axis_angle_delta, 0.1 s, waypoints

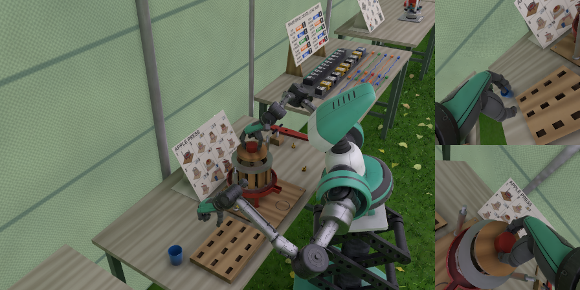R 476 -90 273, 0 -1 -100, 99 -13 0, 44, tips 15 17 124, 24 76 125, 6 76 125, -10 42 56, -22 42 51. L 560 334 216, 0 0 -100, -91 42 0, 42, tips 15 -18 124, 24 -75 125, 6 -75 125, -10 -40 66, -21 -39 60. Base. Camera 257 1374 1309, 21 -80 -57, -97 -22 -4

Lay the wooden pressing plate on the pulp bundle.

right position: -0.1 0.1 -1.1; rotation: 1.00 -0.07 -0.06 0.3; gripper: 3.0; thumb: 0.3 2.6 -0.6; index: -0.2 -1.4 -0.3; middle: -0.1 -1.3 -0.4; ring: 0.0 -0.1 0.1; little: 0.0 0.0 0.0
left position: -0.1 0.0 0.0; rotation: 0.81 -0.50 0.32 0.3; gripper: 4.1; thumb: 0.0 -0.1 0.0; index: 0.0 0.0 0.0; ring: 0.0 0.0 0.0; little: 0.0 0.0 0.0
base: 0.0 0.0 0.0
